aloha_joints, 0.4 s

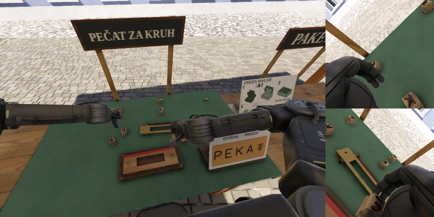R joints 75 55 -94 143 35 -81 84, 393 -127 145, 0 2 -100, 99 15 1, 23, tips 13 21 105, 20 56 105, 5 56 105, -9 35 47, -18 35 43. L joints 103 39 -127 111 46 -53 92, 541 147 117, 0 1 -100, -100 2 0, 45, tips 13 -11 104, 20 -68 105, 5 -68 106, -8 -33 56, -18 -33 50. Torso joints 798. Base. Camera 132 -16 609, 68 -13 -73, -19 -98 0
[1.805, 0.677, -2.214, 1.929, 0.808, -0.929, 1.610, 0.56, 0.013, -0.011, 0.104, 0.020, -0.068, 0.105, 0.005, -0.068, 0.106, -0.008, -0.033, 0.056, -0.018, -0.033, 0.050, 1.312, 0.963, -1.642, 2.500, 0.604, -1.415, 1.471, 0.28, 0.013, 0.021, 0.105, 0.020, 0.056, 0.105, 0.005, 0.056, 0.105, -0.009, 0.035, 0.047, -0.018, 0.035, 0.043, 0.798, 0.000, 0.000, 0.000]

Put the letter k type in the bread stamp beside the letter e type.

[1.733, 0.627, -2.211, 1.874, 0.744, -0.918, 1.662, 0.56, 0.013, -0.010, 0.104, 0.020, -0.069, 0.105, 0.005, -0.068, 0.106, -0.008, -0.033, 0.056, -0.018, -0.033, 0.050, 1.740, 0.368, -2.197, 2.429, 0.663, -1.450, 2.246, 0.10, 0.015, 0.039, 0.099, 0.019, 0.046, 0.102, 0.005, 0.048, 0.102, -0.009, 0.035, 0.047, -0.018, 0.035, 0.043, 0.798, 0.000, 0.000, 0.000]
